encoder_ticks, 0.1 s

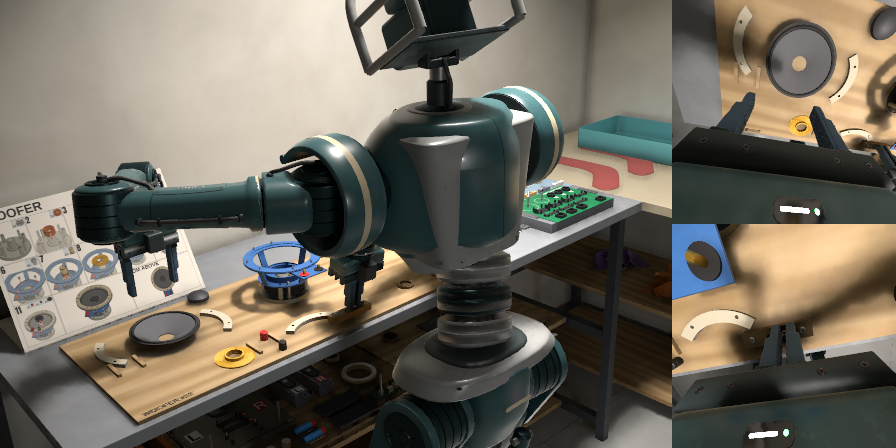R joints 80 22 -114 120 -125 75 -72, 332 -52 37, 21 0 -98, -1 -100 0, 8. L joints 93 58 -101 95 -89 81 -143, 482 316 156, 1 -1 -100, -1 -100 1, 77. Torso joints 447. Base. Camera -816 885 776, 73 -58 -36, -63 -77 -6
2962,2301,746,3417,622,2897,1229,8,3104,2706,903,3131,1034,2970,419,77,447,0,0,2048

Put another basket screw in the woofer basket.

2973,2302,754,3427,637,2906,1228,0,3105,2706,903,3132,1034,2970,419,77,447,0,0,2048
